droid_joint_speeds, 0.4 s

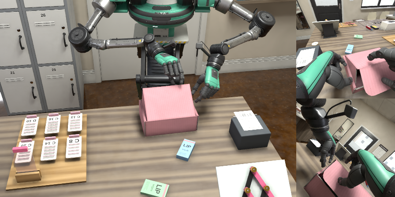R joints 54 36 -76 124 -7 -55 64, 465 64 161, 54 27 -80, 65 47 60, 32, tips 16 14 125, 15 79 126, 6 43 74, -10 40 65, -21 39 59. L joints 40 64 -52 121 39 -46 84, 494 142 109, 13 -56 -82, -98 -21 -1, 24, tips 15 -20 124, 15 -74 125, 6 -44 74, -10 -40 66, -22 -39 60. Torso joints 309. Base. Camera 1628 -25 937, -80 -2 -60, -3 100 0

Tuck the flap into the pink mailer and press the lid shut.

[-0.01, 0.00, 0.00, 0.01, -0.06, 0.01, 0.01, 0.61, -0.001, -0.005, -0.002, 0.000, 0.000, 0.000, 0.000, 0.000, 0.000, 0.000, 0.001, 0.002, 0.000, 0.000, 0.000, -0.02, -0.02, -0.01, -0.01, -0.04, 0.00, 0.02, 0.74, 0.000, 0.000, 0.000, 0.000, 0.000, 0.000, 0.000, 0.000, 0.000, 0.000, 0.000, 0.000, 0.000, 0.000, 0.000, 0.000, 0.000, 0.000, 0.000]
